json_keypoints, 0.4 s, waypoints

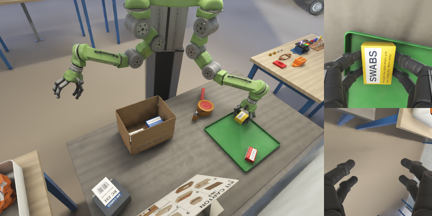R 308 -598 200, 33 -47 -82, 47 -67 58, 86, tips 19 -51 147, 18 51 147, -18 51 146, -18 -51 147. L 411 457 26, 0 0 -100, 82 58 0, 52, tips 18 34 146, 18 -34 146, -18 -34 146, -18 34 147. Base. Camera 1086 -235 910, -66 15 -73, 14 99 7
{"right": {"points": [268.2, -541.4, 298.1, 282.5, -563.0, 169.6, 332.5, -633.4, 230.4], "thumb": [18.7, -50.6, 146.7], "index": [18.4, 51.0, 146.8], "middle": [-18.4, 50.6, 146.4], "ring": [-18.4, -50.8, 146.5]}, "left": {"points": [410.5, 457.1, 145.6, 440.2, 477.7, 25.6, 381.0, 435.9, 25.7], "thumb": [18.4, 34.2, 146.0], "index": [18.4, -34.3, 146.3], "middle": [-18.4, -34.2, 146.4], "ring": [-18.4, 33.9, 146.6]}, "base": [0.0, 0.0, 0.000]}

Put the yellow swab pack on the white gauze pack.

{"right": {"points": [267.9, -541.4, 298.2, 282.5, -563.1, 169.9, 332.1, -633.2, 230.3], "thumb": [18.7, -50.8, 146.7], "index": [18.4, 50.7, 146.8], "middle": [-18.4, 50.8, 146.4], "ring": [-18.4, -51.0, 146.2]}, "left": {"points": [410.2, 456.8, 157.9, 432.8, 472.3, 37.9, 388.0, 440.6, 38.0], "thumb": [18.4, 25.4, 145.1], "index": [18.4, -21.0, 143.6], "middle": [-18.4, -20.9, 143.6], "ring": [-18.4, 20.4, 143.8]}}
